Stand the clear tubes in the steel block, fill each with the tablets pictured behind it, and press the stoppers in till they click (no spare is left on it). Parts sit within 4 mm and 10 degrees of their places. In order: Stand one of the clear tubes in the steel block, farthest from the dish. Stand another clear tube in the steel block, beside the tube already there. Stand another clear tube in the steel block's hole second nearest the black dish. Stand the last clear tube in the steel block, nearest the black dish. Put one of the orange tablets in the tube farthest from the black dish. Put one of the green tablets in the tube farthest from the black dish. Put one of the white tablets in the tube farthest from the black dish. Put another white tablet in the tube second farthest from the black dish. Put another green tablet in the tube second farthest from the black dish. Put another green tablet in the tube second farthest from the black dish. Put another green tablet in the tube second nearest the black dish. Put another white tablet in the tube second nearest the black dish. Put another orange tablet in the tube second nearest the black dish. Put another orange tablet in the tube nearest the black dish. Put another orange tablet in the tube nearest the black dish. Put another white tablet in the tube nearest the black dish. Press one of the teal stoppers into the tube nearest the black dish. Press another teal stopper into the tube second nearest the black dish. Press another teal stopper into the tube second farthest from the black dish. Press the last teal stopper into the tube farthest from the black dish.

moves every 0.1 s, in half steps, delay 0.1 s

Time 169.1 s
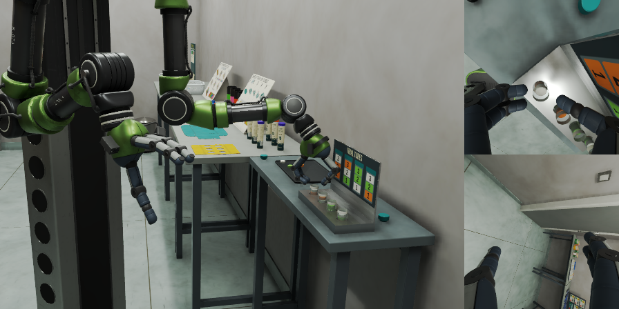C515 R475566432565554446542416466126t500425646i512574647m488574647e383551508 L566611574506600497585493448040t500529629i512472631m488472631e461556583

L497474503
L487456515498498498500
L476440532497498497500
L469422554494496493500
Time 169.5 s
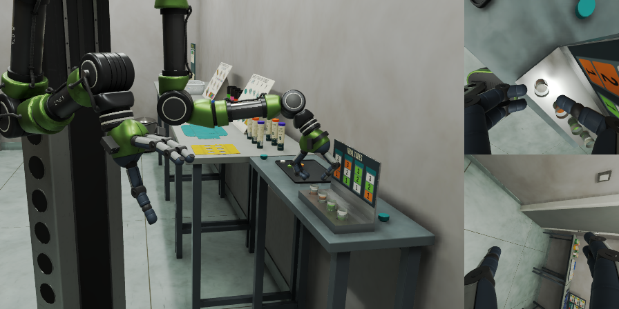C515 R475567432565554446542416466126t500425646i512574647m488574647e383551508 L564604576507600496585492448040t500529629i512472631m488472631e460556583

L466410571494494491500
L479408582492492492500
L498412584492492493500
L528430582495494497500
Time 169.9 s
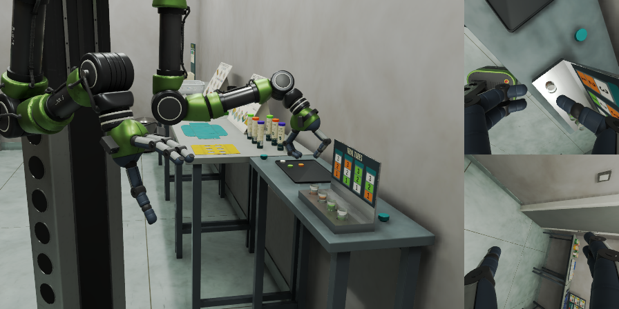C515 R475566432565554446542416466126t500425646i512574647m488574647e383551508 L561589589512599492587485452040t500529629i512472631m488472631e457555582

L555452572496494499500
L577492553498496502500
L591530531501498506500
L591568505504502507500
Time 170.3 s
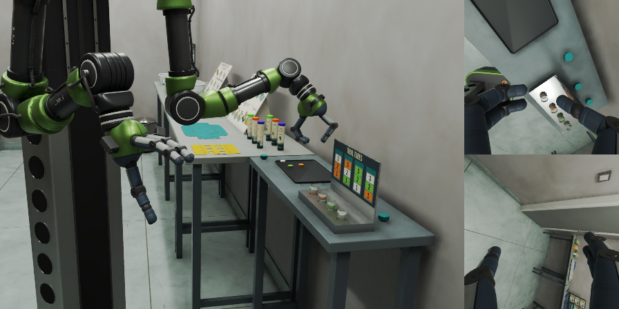C515 R475566432565554446542416466126t500425646i512574647m488574647e383551508 L572586599512599490588485455040t500529629i512472631m488472631e471555586

L587590487506506507500
L589596485505508503500
L592590490504508499500
L584578492503508495500
